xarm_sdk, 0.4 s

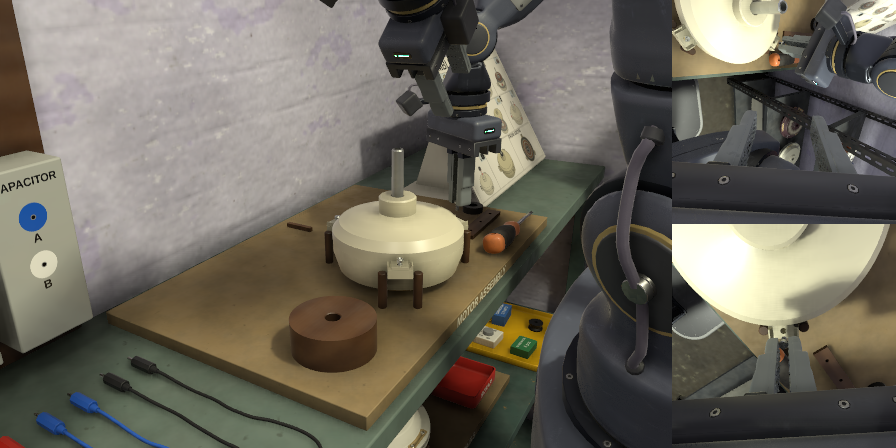R 383 -213 116, 0 0 -100, 87 -49 0, 8. L 330 -42 303, 1 -67 -74, 0 -74 67, 50. Base. Camera 60 577 405, 53 -77 -37, -83 -56 -3
right.set_servo_cartesian([382.9, -213.4, 115.9, 180.0, 0.1, 60.4])
right.set_gripper_position(61)
left.set_servo_cartesian([329.6, -42.1, 303.5, 138.1, -0.2, 0.2])
left.set_gripper_position(383)
base.move(0.0, 0.0, 0.0)

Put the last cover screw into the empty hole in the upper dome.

right.set_servo_cartesian([383.6, -212.9, 107.1, 180.0, 0.1, 60.4])
right.set_gripper_position(0)
left.set_servo_cartesian([329.6, -42.0, 303.5, 138.2, -0.3, 0.2])
base.move(0.1, 0.0, 0.0)
